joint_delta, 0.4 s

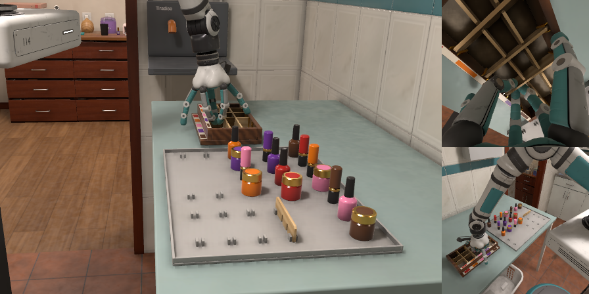R joints -48 52 98 -18 26 142, 459 399 43, 16 -2 -99, 22 -97 6, 2, tips 0 -6 145, 92 -30 144, 7 9 148, -5 8 147, -89 -29 145. Torso joints 858. Base. Camera 569 -847 394, -7 94 -33, 100 9 3

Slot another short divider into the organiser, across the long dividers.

R501501495508507491502t500499500i501500500m501501500r500501500l500500500 B500500500
